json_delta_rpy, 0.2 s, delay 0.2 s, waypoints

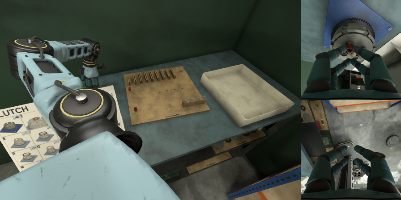R 434 -259 274, 0 0 -100, -30 -96 0, 15, tips 19 -16 131, 19 15 131, -19 16 131, -19 -16 131. L 102 710 107, -33 -7 -94, 22 -97 -1, 10, tips 18 10 130, 19 -16 130, -19 -5 130, -19 6 130. Base. Head 58 49. Camera 93 68 638, 34 56 -75, 85 -52 0

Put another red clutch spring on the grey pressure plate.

{"right": {"position": {"x": 0.4, "y": -0.4, "z": -0.2}, "thumb": {"thumb_x": 0.0, "thumb_y": 0.0, "thumb_z": -0.2}, "index": {"index_x": 0.0, "index_y": -0.1, "index_z": -0.1}, "ring": {"ring_x": 0.0, "ring_y": 0.3, "ring_z": -0.4}}, "left": {"position": {"x": 6.2, "y": -3.2, "z": 21.0}, "rotation": {"roll": 0.1, "pitch": -0.1, "yaw": -0.3}, "grip": 0.25, "thumb": {"thumb_x": 0.0, "thumb_y": 11.7, "thumb_z": 0.2}, "index": {"index_x": 0.0, "index_y": -11.8, "index_z": 0.4}, "middle": {"middle_x": 0.0, "middle_y": -14.7, "middle_z": 0.4}, "ring": {"ring_x": 0.0, "ring_y": 13.7, "ring_z": 0.5}}, "base": {"forward": 0.0, "left": 0.0, "turn_left": -0.1}, "head": {"pan": -0.1, "tilt": 0.0}}
